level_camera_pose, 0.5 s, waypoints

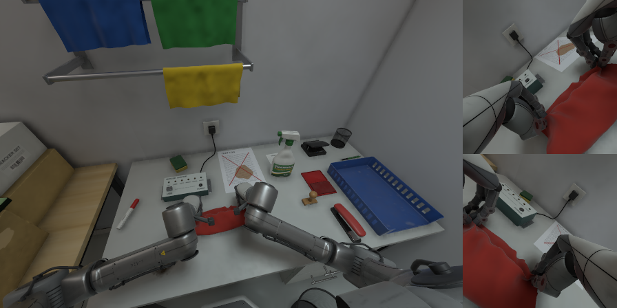R 43 652 383, 0 100 0, -36 0 93, 0, tips 16 37 134, 23 50 134, 7 52 135, -11 51 131. L -135 652 329, 0 100 0, 6 0 -100, 0, tips 18 -44 133, 25 -59 135, 7 -59 135, -11 -54 132. Base. Head -11 43. Camera 1412, 0 68 73, 100 0 0
R511663346500600500464500593000t500500500i500500500m500500500r500500500 L466663332500600500506500400000t500500500i500500500m500500500r500500500 B500500500 E500500

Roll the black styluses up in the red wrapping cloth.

R512660345500600500464500593000t503529488i497485493m499491495 L466659331500600500506500400000t502476489i497516493m499507496r500499500
